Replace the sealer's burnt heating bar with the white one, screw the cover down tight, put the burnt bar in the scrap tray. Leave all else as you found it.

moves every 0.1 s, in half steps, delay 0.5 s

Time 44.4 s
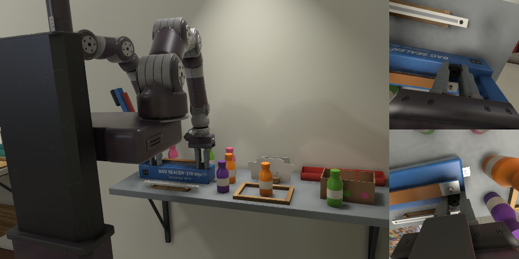C512 R504604558500600500592500462023e495486525 L453604579500600499407500537023e433486550

R500496497
L499496499
R499486499 L500486497
R499472499 L500470497
R499458496500508503500 L504462499499494499500
R500446489497522508500 L511462495493480496500
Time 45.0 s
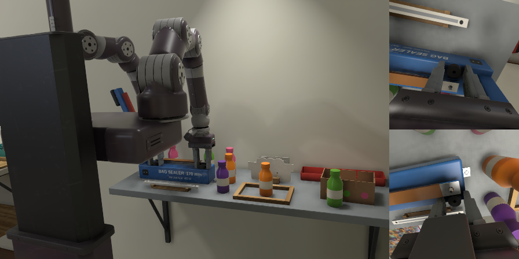C512 R504604558500600500592500462038e495486525 L453604579500600499407500537038e433486550

R503446483494540514500 L526468492483462491500
R502460479491558520500 L540480489473444490500
R500468475488568525500 L548486489469432488504
R502470473487572527500 L551488490468428487500
R502470473488572525500 L551488490469428485500
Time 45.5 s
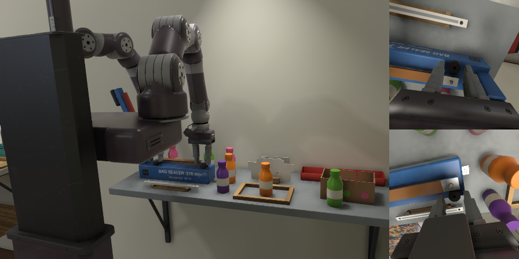C512 R503598558499600500591501459038e495481523 L453599579500600499407501536038e433482549

R502468476490572527500 L551486490468428484500
R502468476490572527500 L551484492468428484500
R505470476488572525500 L551486495469428485500
R503470477490570524500 L550488497469430485500
R503474480491562522500 L544488496471436487500
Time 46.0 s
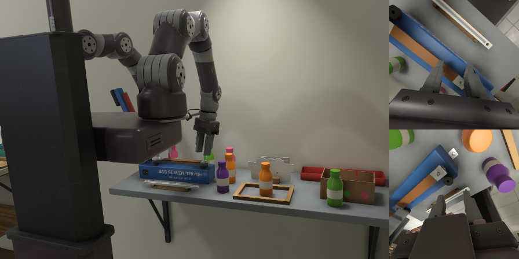C512 R504587553479598497556510418038e502473518 L464593577515597480402512482042e432483552

R502478484493548518500 L534490498479450490500
R500486489494530511500 L521492499487466493500
R500492494497516506500 L510496499493480496500
L501498499
R499498499500502500500 L499498499499500499500
